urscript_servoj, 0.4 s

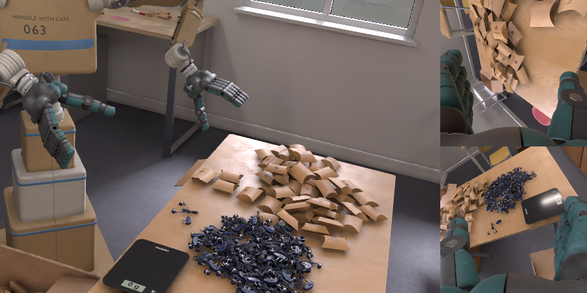R joints 31 1 100 39 -79 88, 647 3 339, 53 67 -52, 53 -74 -41, 156, tips 0 -96 181, 43 93 184, 14 93 184, -14 93 184, -43 93 184. L joints -45 84 134 3 -65 109, 308 592 218, 52 54 -67, -47 -48 -74, 156, tips 0 97 180, 43 -93 183, 14 -93 183, -14 -93 183, -43 -93 183. Torso joints 594. Camera 1932 -291 948, -79 44 -43, 43 90 12
servoj([0.5420, 0.0156, 1.7418, 0.6739, -1.3848, 1.5313]) # right
rq_move(0) # right
set_thumb([0.000, -0.096, 0.181]) # right
set_index([0.043, 0.093, 0.184]) # right
set_middle([0.014, 0.093, 0.184]) # right
set_ring([-0.014, 0.093, 0.184]) # right
set_little([-0.043, 0.093, 0.184]) # right
servoj([-0.7872, 1.4657, 2.3329, 0.0523, -1.1409, 1.8950]) # left
rq_move(0) # left
set_thumb([0.000, 0.097, 0.180]) # left
set_index([0.043, -0.093, 0.183]) # left
set_middle([0.014, -0.093, 0.183]) # left
set_ring([-0.014, -0.093, 0.183]) # left
set_little([-0.043, -0.093, 0.183]) # left
set_torso([0.594])

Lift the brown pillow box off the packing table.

servoj([0.5242, 0.0340, 1.7254, 0.7390, -1.3399, 1.5221]) # right
set_thumb([0.000, -0.093, 0.181]) # right
set_index([0.043, 0.089, 0.184]) # right
set_middle([0.014, 0.089, 0.184]) # right
set_ring([-0.014, 0.089, 0.184]) # right
set_little([-0.043, 0.089, 0.184]) # right
servoj([-0.7534, 1.3639, 2.3425, 0.0280, -1.1612, 1.7978]) # left
set_thumb([0.000, 0.093, 0.180]) # left
set_index([0.043, -0.089, 0.183]) # left
set_middle([0.014, -0.089, 0.183]) # left
set_ring([-0.014, -0.089, 0.183]) # left
set_little([-0.043, -0.089, 0.183]) # left
